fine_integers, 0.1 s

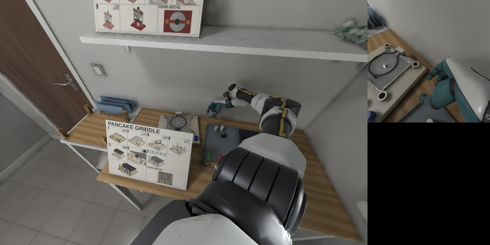R 340 -664 964, 22 54 -81, 87 -48 -9, 20, tips 16 22 124, 15 72 125, 7 43 74, -10 40 66, -22 39 59. Base. Head -49 46. Camera 43 -68 1556, 46 -52 -72, -75 -66 0
33974,-66434,96445,-23210,-13246,-6793,2043,1562,2214,12442,1477,7200,12530,657,4313,7416,-1010,4015,6570,-2173,3940,5934,0,0,0,-8498,8003

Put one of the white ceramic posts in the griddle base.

28791,-68746,96218,-22764,-14740,-6651,2071,1462,2214,12442,1463,7163,12528,651,4396,7368,-1013,4022,6584,-2144,3964,5935,-11,1,2,-8491,8003
